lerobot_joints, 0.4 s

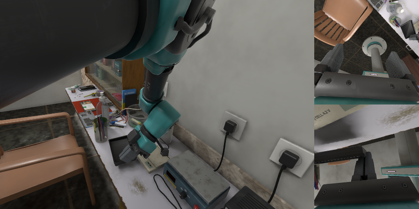R joints -4 71 76 13 65 43, 604 -81 66, -51 45 -73, -67 -75 1, 1. L joints -6 33 83 -22 68 15, 676 302 443, 0 0 -100, 0 -100 0, 94. Camera 269 -307 461, 84 34 -43, 42 -90 10
{"right_j1.pos": -4.2, "right_j2.pos": 70.6, "right_j3.pos": 76.2, "right_j4.pos": 13.4, "right_j5.pos": 64.6, "right_j6.pos": 42.7, "right_grip.pos": 1, "left_j1.pos": -5.7, "left_j2.pos": 33.2, "left_j3.pos": 82.6, "left_j4.pos": -21.6, "left_j5.pos": 67.8, "left_j6.pos": 14.6, "left_grip.pos": 100}

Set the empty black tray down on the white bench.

{"right_j1.pos": -1.7, "right_j2.pos": 72.1, "right_j3.pos": 80.0, "right_j4.pos": 19.7, "right_j5.pos": 60.1, "right_j6.pos": 40.2, "right_grip.pos": 0, "left_j1.pos": -5.7, "left_j2.pos": 33.2, "left_j3.pos": 82.6, "left_j4.pos": -21.6, "left_j5.pos": 67.8, "left_j6.pos": 14.6, "left_grip.pos": 100}
